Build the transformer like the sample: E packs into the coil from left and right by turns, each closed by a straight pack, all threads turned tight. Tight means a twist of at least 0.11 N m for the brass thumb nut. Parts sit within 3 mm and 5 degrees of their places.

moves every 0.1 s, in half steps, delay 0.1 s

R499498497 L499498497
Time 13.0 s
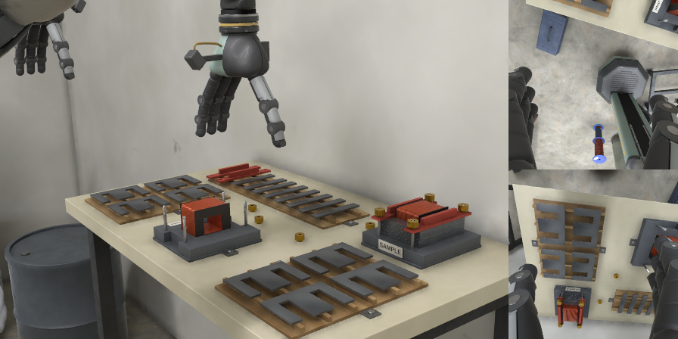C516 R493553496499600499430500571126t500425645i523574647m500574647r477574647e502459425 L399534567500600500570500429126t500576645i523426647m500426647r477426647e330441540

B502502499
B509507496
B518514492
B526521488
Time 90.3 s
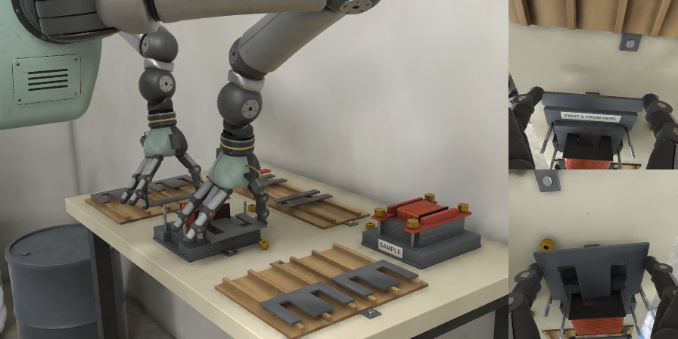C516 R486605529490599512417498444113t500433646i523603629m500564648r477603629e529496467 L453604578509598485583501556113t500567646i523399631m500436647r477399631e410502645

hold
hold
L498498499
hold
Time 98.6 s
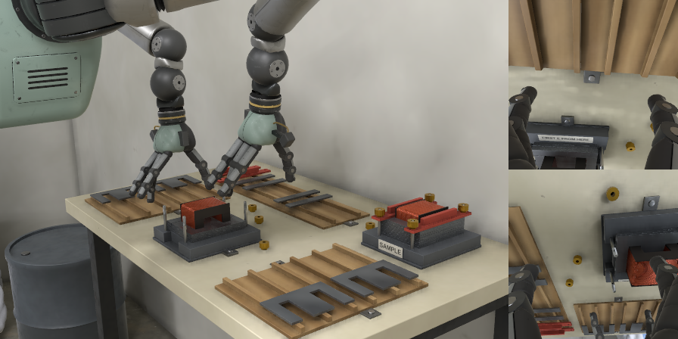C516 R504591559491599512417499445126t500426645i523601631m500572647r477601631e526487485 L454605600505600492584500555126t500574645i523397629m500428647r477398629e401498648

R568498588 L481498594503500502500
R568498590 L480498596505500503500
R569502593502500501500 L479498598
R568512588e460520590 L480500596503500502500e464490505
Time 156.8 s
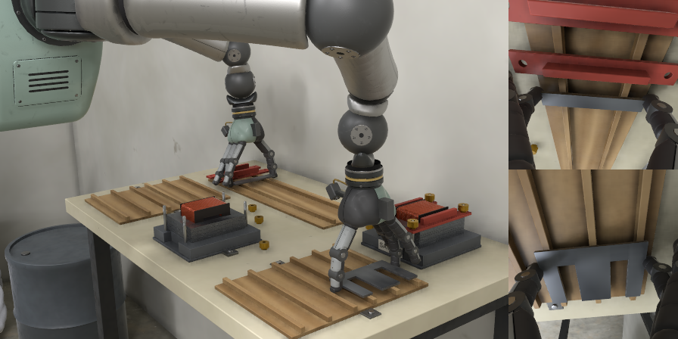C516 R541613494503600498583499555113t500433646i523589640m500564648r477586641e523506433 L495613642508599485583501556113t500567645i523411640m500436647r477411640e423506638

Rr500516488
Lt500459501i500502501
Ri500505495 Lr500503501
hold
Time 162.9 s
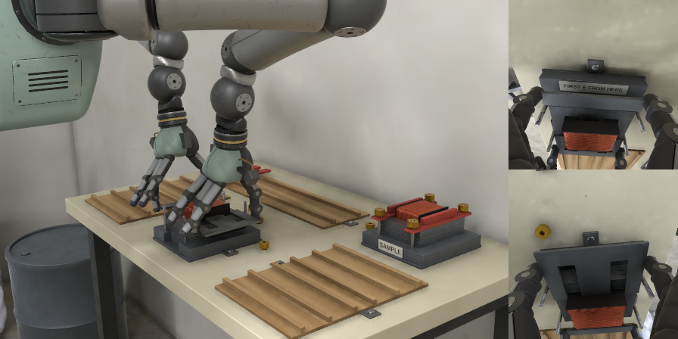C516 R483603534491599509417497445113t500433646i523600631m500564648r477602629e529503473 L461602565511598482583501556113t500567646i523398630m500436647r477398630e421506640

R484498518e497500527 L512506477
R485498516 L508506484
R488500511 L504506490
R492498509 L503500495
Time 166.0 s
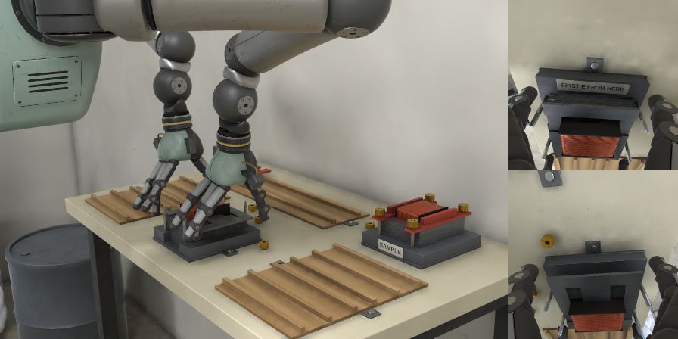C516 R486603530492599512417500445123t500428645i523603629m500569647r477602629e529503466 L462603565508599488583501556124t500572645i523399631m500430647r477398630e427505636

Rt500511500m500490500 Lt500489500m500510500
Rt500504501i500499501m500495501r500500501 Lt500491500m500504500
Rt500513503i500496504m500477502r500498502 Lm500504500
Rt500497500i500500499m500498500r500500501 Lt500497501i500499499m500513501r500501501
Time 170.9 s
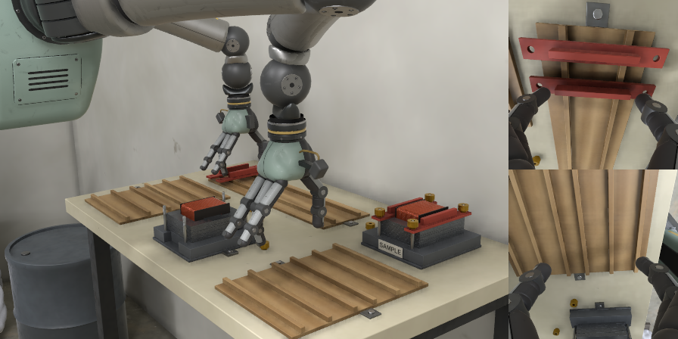C516 R510593494500600500417500444097t500442645i523603629m500556647r477601631e520495427 L490609650503600496584500555097t500558645i523397629m500443647r477402633e422503639

L498502499
hold
hold
Lt500496500m500503500r500495496
Lt500493500m500507500
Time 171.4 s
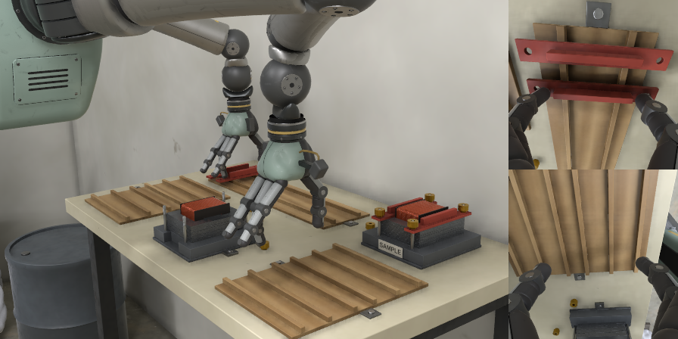C516 R510593494500600500417500444097t500442645i523603629m500556647r477601631e520495427 L490610650503600496584500555097t500558645i523397629m500444647r477401633e422503639

Lt500490500m500510500
Lt500497501i500501501m500506501r500499499
Lt500486500i500504504m500523499r500502502
Lt500472498i500506505m500544493r500505505
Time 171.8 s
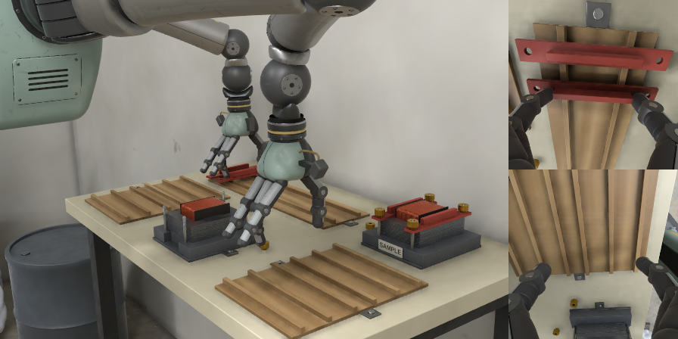C516 R510593494500600500417500444097t500442645i523603629m500556647r477601631e520495427 L490610650503600496583500555086t500553645i523398630m500450647r477398630e422503639

Lt500462494i500506505m500555485r500506505
Li500506505m500553485r500506505
Lt500459492i500506505m500555482r500506505
Li500507505r500506505
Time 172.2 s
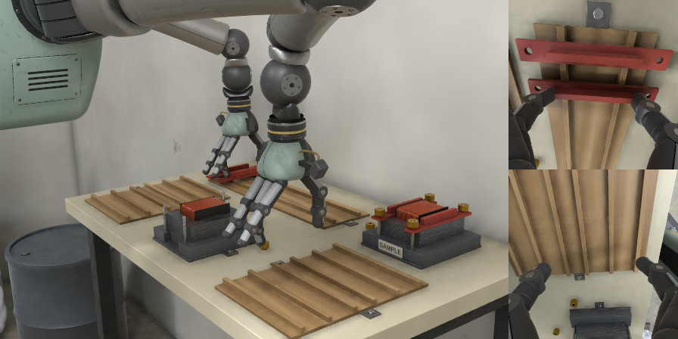C516 R510593494500600500417500444097t500442645i523603629m500556647r477601631e520495427 L490610650503600496584500555083t500552645i523405636m500451647r477405636e422503639

Lt500461493m500555483r500506504
Lt500463493m500553484
Lt500465494i500504503m500551486
L497488498t500466495i500505503m500549487
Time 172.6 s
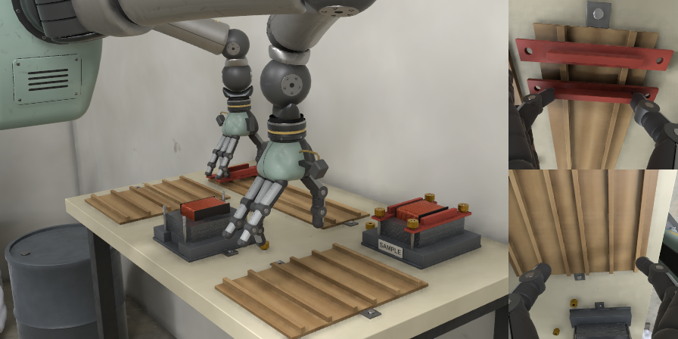C516 R510593494500600500417500444097t500442645i523603629m500556647r477601631e520495427 L490610650503600495584500555083t500551645i523411640m500451647r477414642e422503639

L497466498t500467495i500503502m500549488r500497498
L498436492i500500499m500548488e492460505
L496406481i500501500e487444506
L493406455e485446505
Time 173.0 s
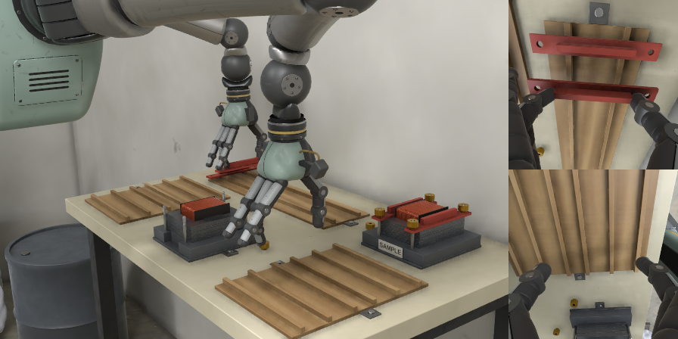C516 R510593494500600500417500444097t500442645i523603629m500556647r477601631e520495426 L489598648503600496583500555083t500551645i523414642m500451647r477415642e419496641

L489428420i500505503
L486462394
L488484384
L486496383
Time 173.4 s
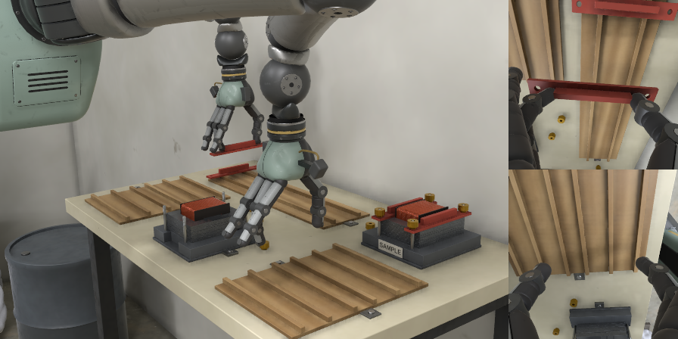C516 R510593494500600500417500444097t500442645i523603629m500556647r477601631e520495426 L487588628504600496583499555083t500551645i523419644m500451647r477415642e416490642

L485498382499500502500
L485498382
L486498380e541492476
L486498383500500500500t500464494i500500499m500553485e549478467
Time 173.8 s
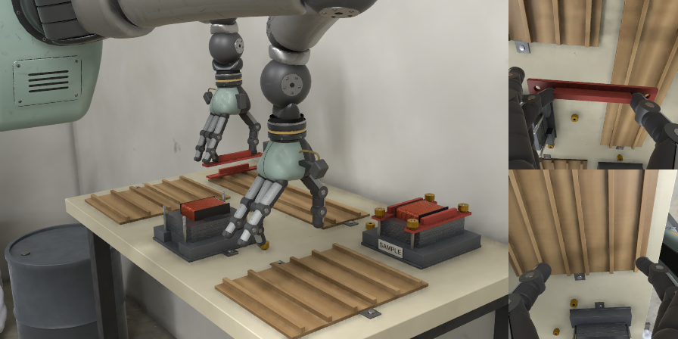C516 R510593494500600500417500444097t500442645i523603629m500556647r477601631e520495427 L485588602503600496583500555083t500551645i523419644m500450647r477414642e422490638

L485498384t500462493m500556483e551486464
L485500382i500501500m500556482e557504458
L486498383t500461492i500502501e558510456
L486498383e560510450
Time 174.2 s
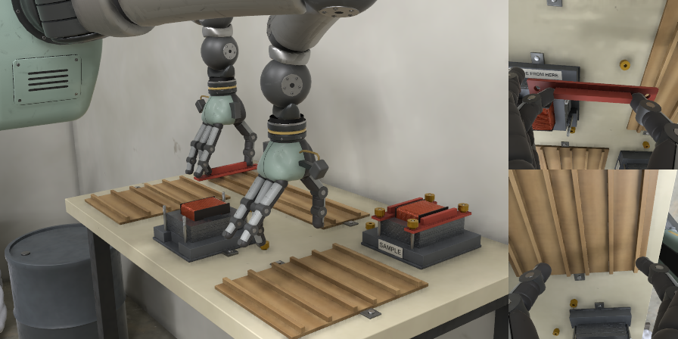C516 R510593493500600500417500444097t500442645i523603629m500556647r477601631e520494427 L482588576503600496583500555083t500551645i523421644m500451647r477414642e434489630

L484498383e561506441
L485498384e562482428
L485498389e559480421
L487498404e548494431
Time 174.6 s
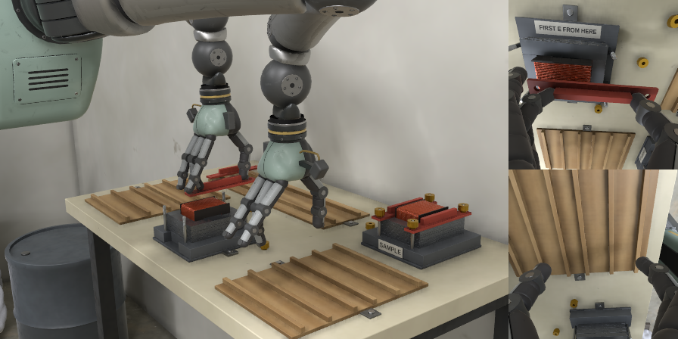C516 R510593493500600500417500444097t500442645i523603629m500556647r477601631e520495427 L480588551503600496583500555083t500551645i523422645m500451647r477414642e448487614

L489498431
L492498460
L495498485
hold
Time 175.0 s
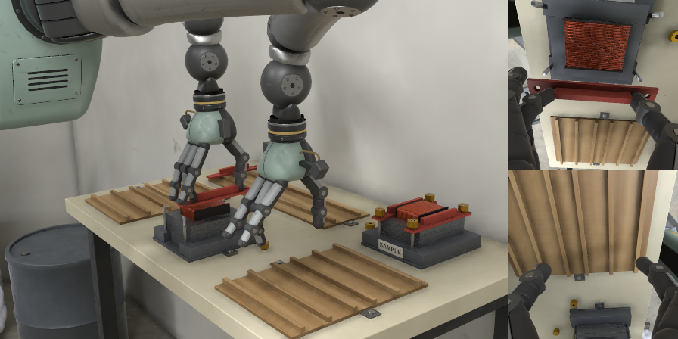C516 R510593493500600500417500444097t500442645i523603629m500556647r477601631e520495427 L478589540503600496583500555083t500551645i523422645m500451647r477414642e453488607

hold
hold
L492510505500498500500
L489522510
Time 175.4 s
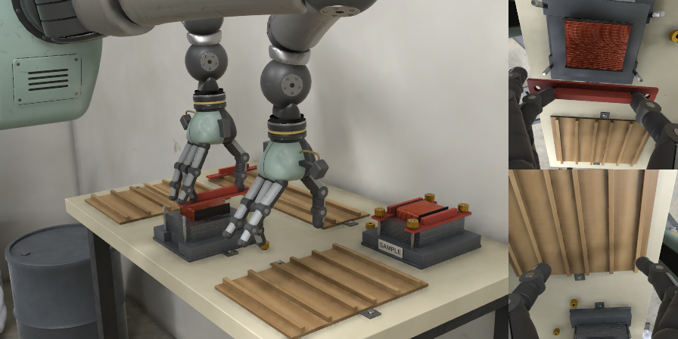C516 R510593493500600500417500444097t500442645i523603629m500556647r477601631e520495427 L478590541503600496583500556083t500551645i523422645m500451647r477414642e453489607

L492522509
L494518506
L496514502
L497512501
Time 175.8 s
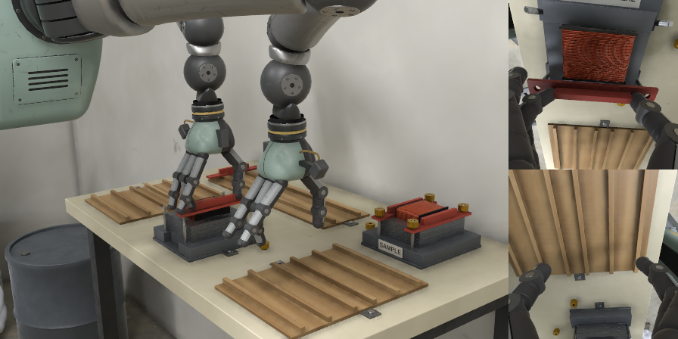C516 R510593494500600500417500444097t500442645i523603629m500556647r477601631e520495427 L477594542503600496583500556083t500551645i523422645m500451647r477414642e452492608

hold
hold
hold
L496498502
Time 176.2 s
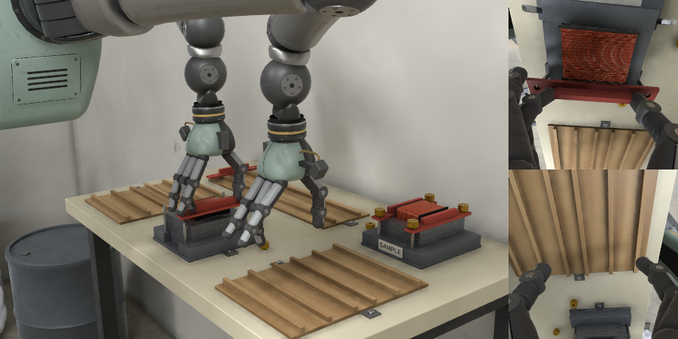C516 R510593493500600500417500444097t500442645i523603629m500556647r477601631e520495427 L477594542502600495583501556083t500551645i523422645m500451647r477414642e453492608

L496490502
L497488501
L498490499
L498496499
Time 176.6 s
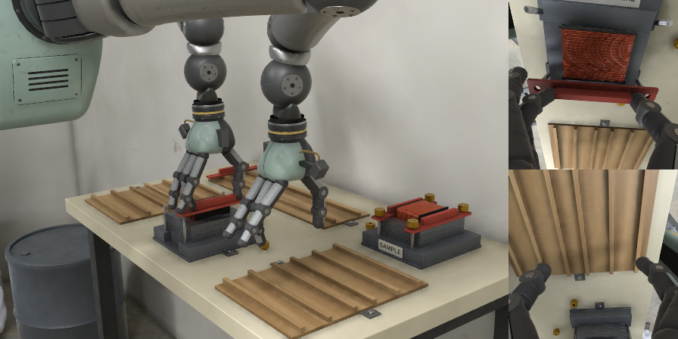C516 R510593494500600500417500444097t500442645i523603629m500556647r477601631e520495427 L477593542503600496583500556083t500551645i523422645m500451647r477414642e452491608

L498500499
L497504501
L497506501
L497506501
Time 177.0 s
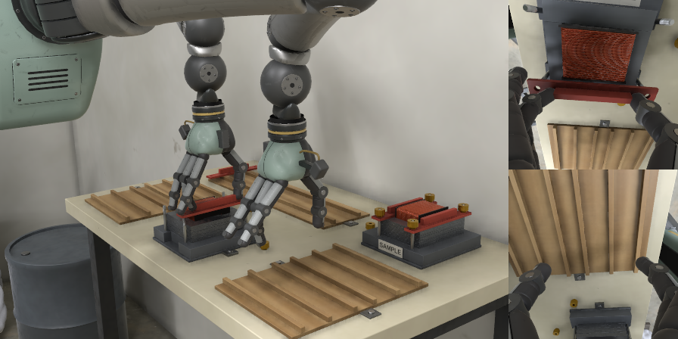C516 R510593493500600500417500444097t500442645i523603629m500556647r477601631e520495427 L478594542503600496583500556083t500551645i523422645m500451647r477414642e453492608

L497506501
hold
hold
hold
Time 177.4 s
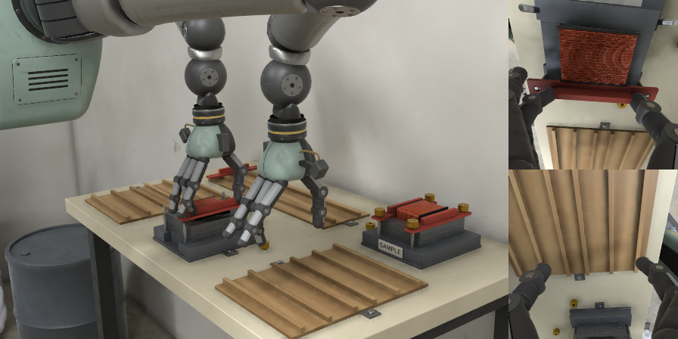C516 R510593493500600500417500444097t500442645i523603629m500556647r477601631e520495427 L478595542503600496583500556083t500551645i523422645m500451647r477414642e453493608

L496504500
L494512501
L493516500
L494512498
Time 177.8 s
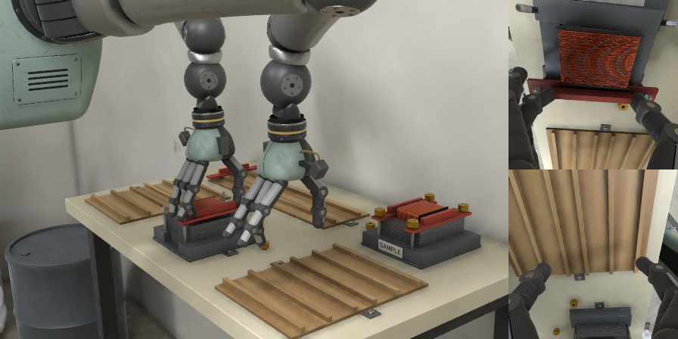C516 R510593493500600500417500444097t500442645i523603629m500556647r477601631e520495427 L477598542503600496583500556083t500551645i523422645m500451647r477414642e453495608

L494508498
hold
L498504503
L503502507
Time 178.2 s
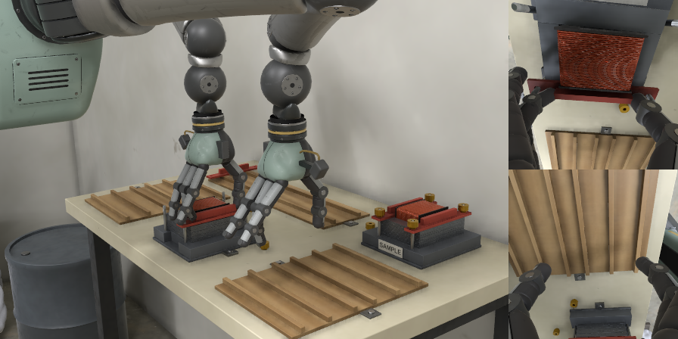C516 R510593493500600500417500444097t500442645i523603629m500556647r477601631e520495427 L477599542502600495583500556083t500551645i523422645m500451646r477414642e453495608

hold
L501500503
L499500502
L496500500
hold
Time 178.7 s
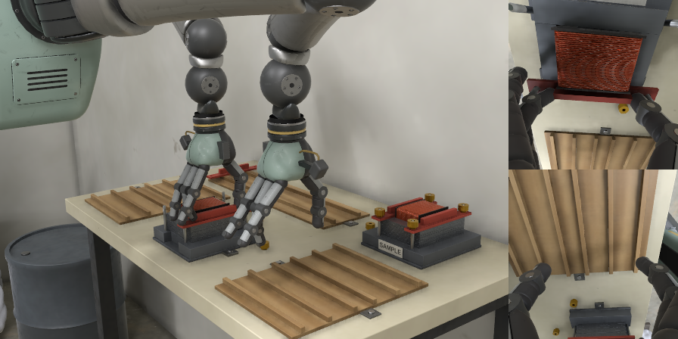C516 R510593493500600500417500444097t500442645i523603629m500556647r477601631e520495427 L477599542503600496583500556083t500551645i523422645m500451646r477414642e453495608

hold
hold
Lt500470496m500544490r500498499
Lt500490500m500516500r500499500
Lt500501500m500500501
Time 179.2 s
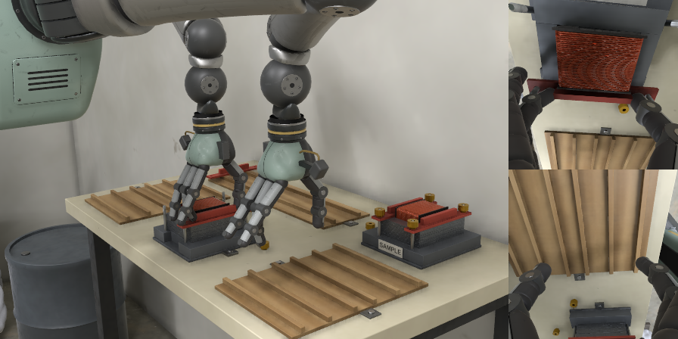C516 R510593493500600500417500444097t500442645i523603629m500556647r477601631e520495427 L477599542503600496583500556084t500552645i523422645m500450646r477413641e453495608

Lm500500501
Lt500501500m500499500
L497498501
L496480502t500503500i500498499m500498500r500498499
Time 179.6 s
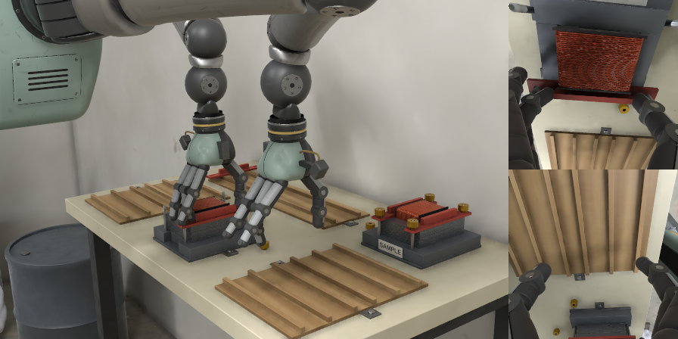C516 R510593493500600500417500444097t500442645i523603629m500556647r477601631e520495427 L477599542502600496583500556088t500554645i523422645m500448647r477414642e453495608

L497460512t500505500i500491495m500495500r500493495
L501458548t500505500i500485491m500495500r500494496e473462540
L504468588t500503500i500484490m500497500r500490492
L504484611t500501500i500485490r500489491
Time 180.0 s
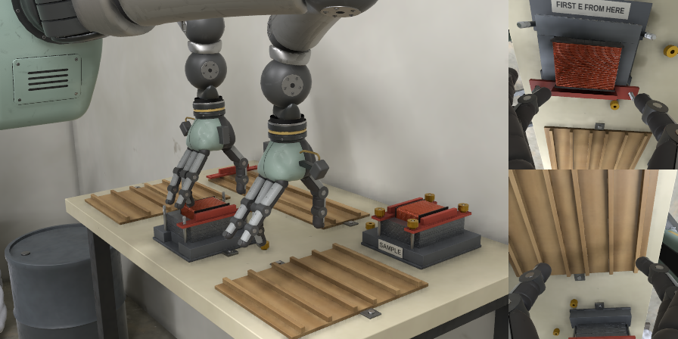C516 R510593493500600500417500444097t500442645i523603629m500556647r477601631e520495427 L478591552503600496583500556097t500558645i523409638m500443647r477408638e447489615

L505494624i500489492r500492494
L506498622r500494495
L505498619r500497497
L504498621r500498498e440492547
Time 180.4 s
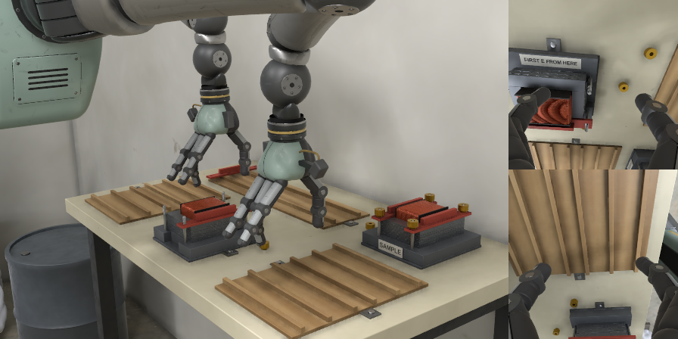C516 R510593494500600500417500444097t500442645i523603629m500556647r477601631e520495427 L480591578503600496583500556097t500558645i523399630m500443647r477399631e432487631

L505498619i500499499e445492539
L506498622e448492534
L506498622
L507498620
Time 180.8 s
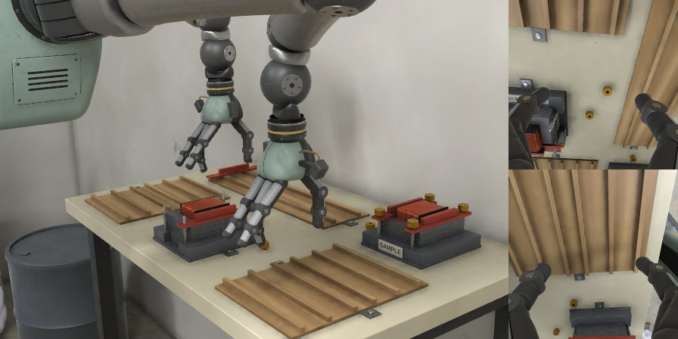C516 R510593494500600500417500444097t500442645i523603629m500556647r477601631e520495427 L482591605503600496583500556097t500558645i523398629m500443647r477398629e420485639

L506500622500500500500
L504498621
L505498619
L505498619e500500500
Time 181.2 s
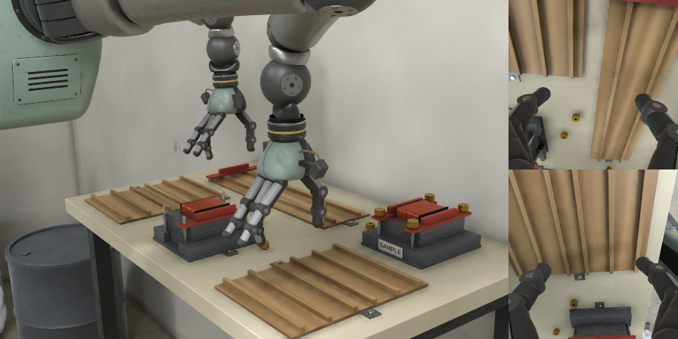C516 R510593494500600500417500444097t500442645i523603629m500556647r477601631e520495427 L483591631502600495583501556097t500558645i523398629m500443647r477398629e414486642

L506504617e509506496
L506520610e517528496
L505542593501500498500e521550497
L502550558e524546492
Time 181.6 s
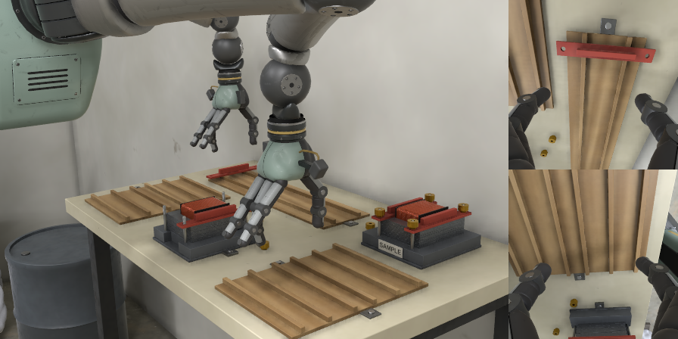C516 R510593494500600500417500444097t500442645i523603629m500556647r477601631e520495427 L485596655503600495583501556097t500558645i523398629m500443647r477398629e417491642

L500544526
L498524506
hold
hold
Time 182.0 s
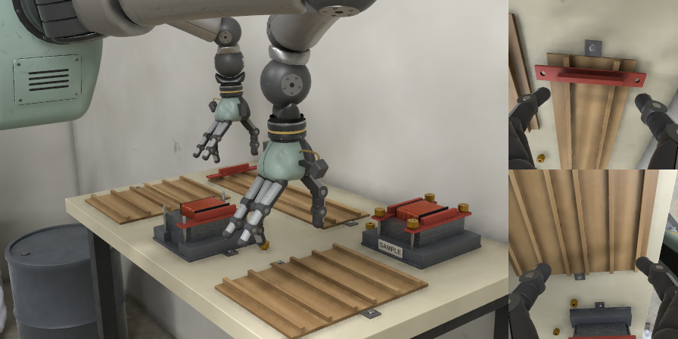C516 R510593494500600500417500444097t500442645i523603629m500556647r477601631e520495427 L485602659503600495583500556097t500558645i523398629m500443647r477398629e418495641

L498498499
L497502501
L492518502
L487532501
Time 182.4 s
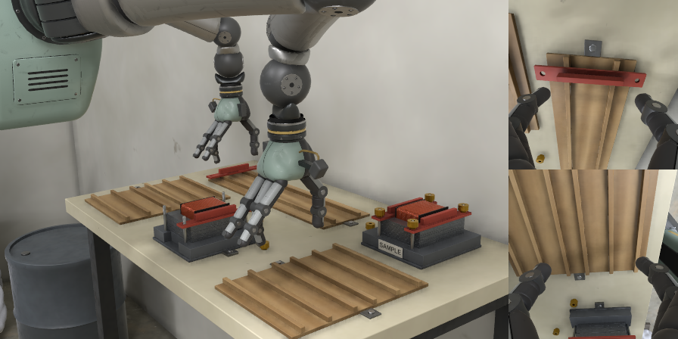C516 R510593494500600500417500444097t500442645i523603629m500556647r477601631e520495427 L485604659503600496583500556097t500558645i523398629m500443647r477398629e418496641

L489536503
L494528501
L497514498
hold
